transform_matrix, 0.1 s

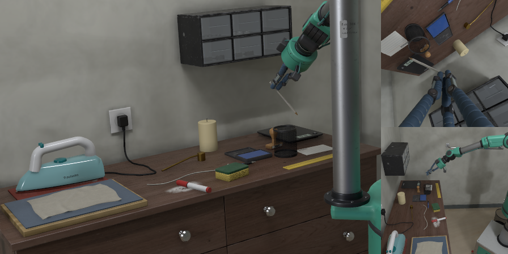R 858 475 256, 52 54 -66, -77 63 -9, 8. Camera -1256 156 631, 93 28 -23, 27 -96 -7
matrix: -0.368 -0.769 0.523 0.858 -0.555 0.633 0.540 0.475 -0.746 -0.091 -0.660 0.256; gripper: 0.008

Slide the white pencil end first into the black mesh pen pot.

matrix: -0.479 -0.758 0.443 0.887 -0.406 0.639 0.653 0.476 -0.778 0.133 -0.614 0.268; gripper: 0.000
